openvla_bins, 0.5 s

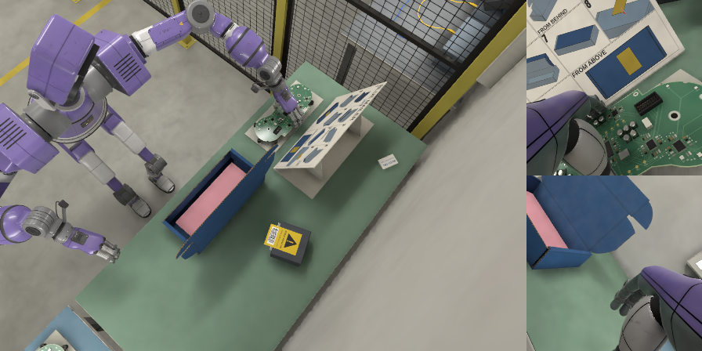R -508 246 1200, 19 58 79, 94 12 -31, 60, tips 15 9 124, 21 84 125, 4 84 125, -13 85 121. L 78 -246 1488, -7 30 95, -76 -64 14, 96, tips 7 -6 126, 21 -121 115, 4 -119 118, -13 -120 114. Base. Camera 1349, 2 -34 -94

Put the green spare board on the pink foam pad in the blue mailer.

128 128 128 128 128 128 159 128 128 128 128 128 128 128 128 128 128 128 128 128 120 107 128 128 128 224 128 128 128 128 128 128 128 128 128 128 128 128 128 128 128
